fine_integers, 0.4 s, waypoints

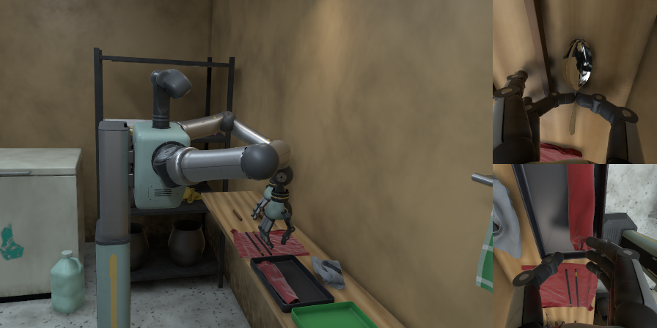R 413 -292 117, 0 0 -100, -100 -2 0, 34, tips 0 -27 145, 23 25 147, 0 25 147, -23 25 147. L 585 203 11, -8 -1 -100, 99 -9 -8, 0, tips 0 11 128, 23 -78 145, 0 -7 130, -23 -79 145. Base. Camera -113 -1521 691, 30 93 -23, 95 -30 6
41347,-29162,11697,22392,-22004,-8,3439,0,-2704,14521,2303,2538,14680,0,2505,14723,-2303,2527,14678,58504,20350,1104,-22843,-20816,1023,14,0,1124,12790,2303,-7831,14519,0,-660,13021,-2303,-7877,14493,0,0,0

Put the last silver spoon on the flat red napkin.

41344,-29157,11702,22387,-22000,3,3463,0,-2681,14516,2303,2507,14672,0,2518,14718,-2303,2540,14673,58501,20304,2503,-22843,-20815,1032,0,0,844,12645,2303,-8329,14220,0,-214,12838,-2303,-8267,14298,-1,17,0
